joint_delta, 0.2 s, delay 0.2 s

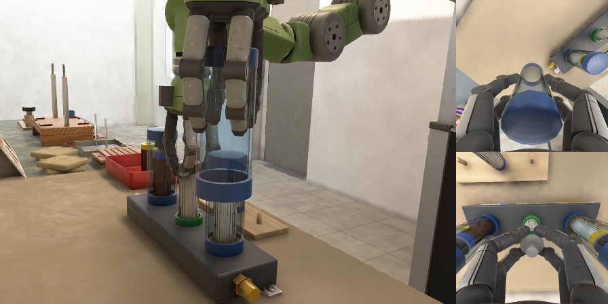R joints -30 21 34 46 137 124 56, 539 65 133, 1 1 -100, -34 94 0, 5, tips 19 -10 144, 18 11 144, -18 10 144, -18 -11 144. L joints 16 2 85 21 52 -138 102, 537 329 253, 0 0 -100, -41 -91 0, 36, tips 19 26 145, 18 -26 145, -18 -26 145, -18 26 145. Torso joints 819. Base. Camera 617 707 300, -21 -95 -21, -98 21 3

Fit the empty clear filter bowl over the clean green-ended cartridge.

R500505491492501497502495t499512495i500480490m501482491r501520490 L500505498496501498502485t499462481i504553464m504553463r504447462 T499 B500500500
